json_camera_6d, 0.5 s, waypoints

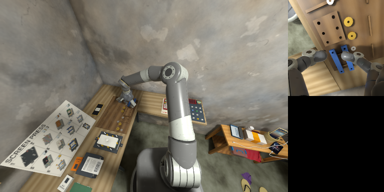R -149 81 930, -2 67 74, -80 -46 39, 30, tips 0 -32 157, 30 124 157, 0 22 160, -30 125 157. Base. Camera 831, 0 -67 -74
{"arm": {"position": [-0.149, 0.081, 0.930], "rotation": [-0.598, 0.587, -0.546, -0.801, -0.457, 0.386], "gripper": 0.030, "thumb": [0.000, -0.032, 0.157], "index": [0.030, 0.124, 0.157], "middle": [0.000, 0.022, 0.160], "ring": [-0.030, 0.125, 0.157]}, "base": [0.000, 0.000, 0.000]}

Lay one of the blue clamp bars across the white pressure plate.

{"arm": {"position": [-0.113, 0.035, 1.000], "rotation": [-0.301, 0.705, -0.642, -0.953, -0.235, 0.189], "gripper": 0.020, "thumb": [0.000, -0.025, 0.158], "index": [0.030, 0.125, 0.156], "middle": [0.000, 0.021, 0.159], "ring": [-0.030, 0.125, 0.156]}, "base": [0.000, 0.000, 0.000]}
